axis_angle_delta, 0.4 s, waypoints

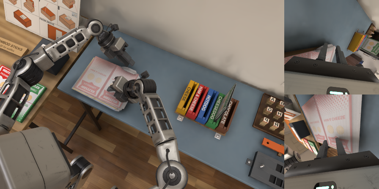R 486 118 57, -16 65 -75, 17 -72 -67, 27. L 627 156 57, 15 -65 -74, 18 -72 67, 27. Base. Camera 254 -224 906, 32 26 -91, 63 -77 0

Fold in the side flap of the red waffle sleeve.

right position: -3.9 -3.1 1.0; rotation: 0.97 0.23 -0.03 2.6
left position: -5.9 0.4 -0.5; rotation: 0.44 -0.67 0.59 0.1
base: 0.0 0.0 0.0
